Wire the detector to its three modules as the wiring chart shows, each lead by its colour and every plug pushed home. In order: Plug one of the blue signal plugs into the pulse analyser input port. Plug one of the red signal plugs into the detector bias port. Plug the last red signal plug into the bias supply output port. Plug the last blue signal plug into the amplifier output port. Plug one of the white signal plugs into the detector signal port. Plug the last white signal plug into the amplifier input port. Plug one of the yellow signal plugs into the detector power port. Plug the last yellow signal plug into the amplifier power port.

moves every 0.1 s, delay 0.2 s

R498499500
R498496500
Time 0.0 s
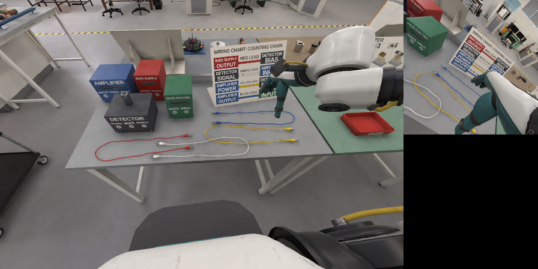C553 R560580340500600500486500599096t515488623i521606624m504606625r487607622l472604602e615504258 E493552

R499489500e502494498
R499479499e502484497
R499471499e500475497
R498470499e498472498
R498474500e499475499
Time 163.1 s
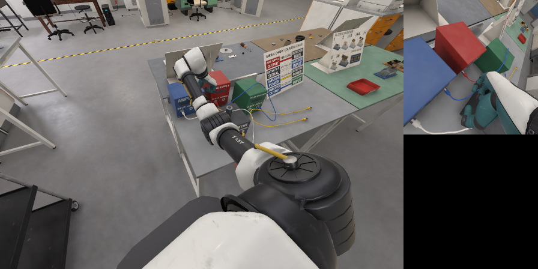C552 R507622410484598489577519561020t517522606i517571607m506543574r490540566l478539560e518594326 E462552

R516498499
hold
R499498499500500500500
hold
hold
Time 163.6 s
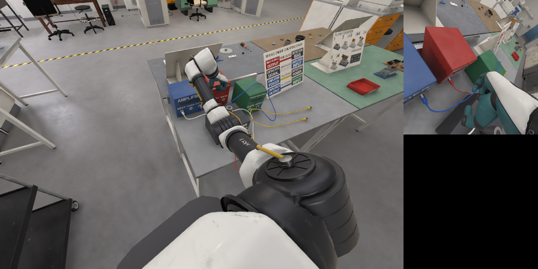C552 R520620411497599489570510571020t517522606i517571607m506543574r490540566l478539560e525598326 E462552

R500498498
hold
hold
R501499498
hold
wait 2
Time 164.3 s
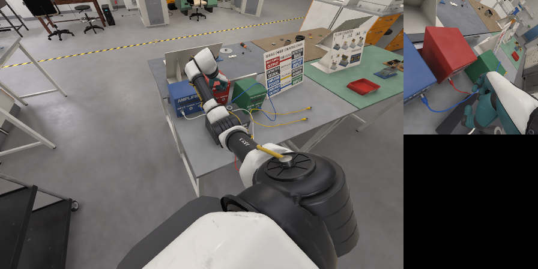C552 R521621411497599489570510571020t517522606i517571607m506543574r490540566l478539560e526598326 E462552

B499499500
B498496500
R500498498 B496491500
B493485500
B490480500
B487475500
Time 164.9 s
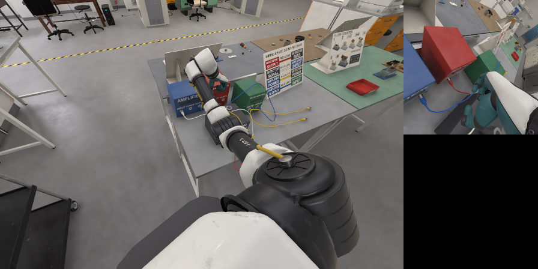C552 R521621412497599489570509571020t517522606i517571607m506543574r490540566l478539560e527598326 E462552

B485471500
B484468500
B482465500
B481462500
B480460500
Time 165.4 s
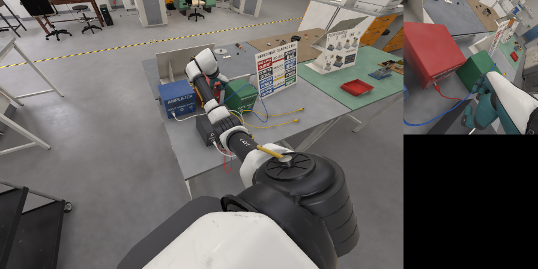C552 R521621412497599489570510571020t517522606i517571607m506543574r490540566l478539560e526598326 E462552

B479458500
B478458500
B479458500
B480459499
B480460500
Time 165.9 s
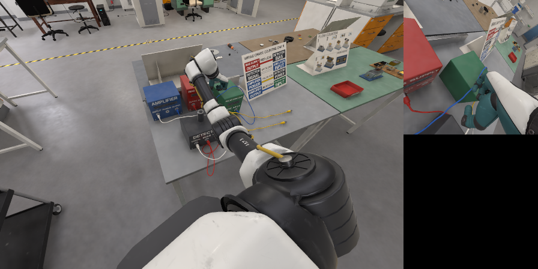C552 R521621411497599489570510571020t517522606i517571607m506543574r490540566l478539560e526598325 E462552

B480462500
B482465500
B484468500
B486472500
B488477500
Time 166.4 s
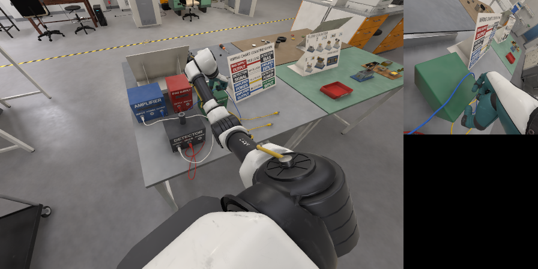C552 R520621411497599489570510571020t517522606i517571607m506543574r490540566l478539560e525598325 E462552

B491481500
B493486500
B496491500
hold
hold
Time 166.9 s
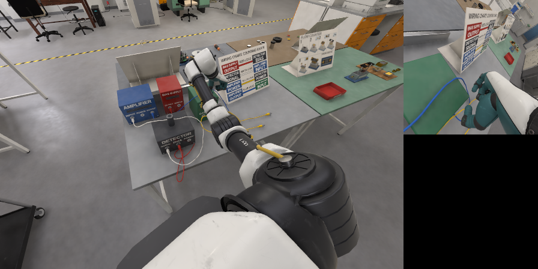C552 R520621411497599489570510571020t517522606i517571607m506543574r490540566l478539560e525598326 E462552

hold
hold
hold
hold
R513500499500496497500
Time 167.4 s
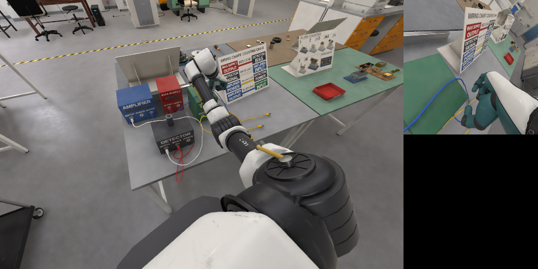C552 R521621411497599489570510571020t517522606i517571607m506543574r490540566l478539560e526598326 E462552

R525502499500492494500
R538506498500487490500
R543509497500485489500
R543513495499484488500
R541515493499483488500
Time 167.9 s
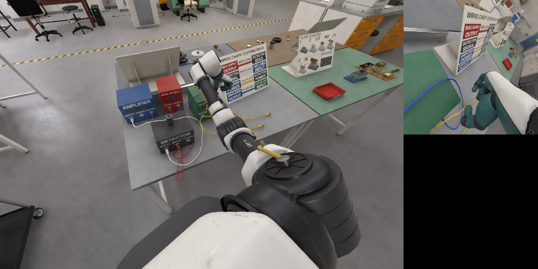C552 R529622412505599489563505577020t517522606i517571607m506543574r490540566l478539560e533600324 E462552

R537518491498483488500
R535520489498483488500
R533521488498483488500
R533521486498484488500
R534521485497484488500
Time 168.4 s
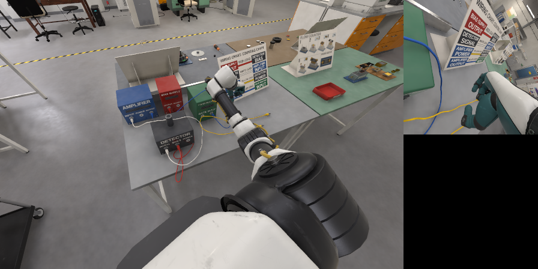C552 R550631409529595492539496592020t517522606i517571607m506543574r490540566l478539560e553607317 E462552

R535522484497484487500
R534522484497484487500
R535522483497484487500
R536522482498484487500
R537522482498484487500
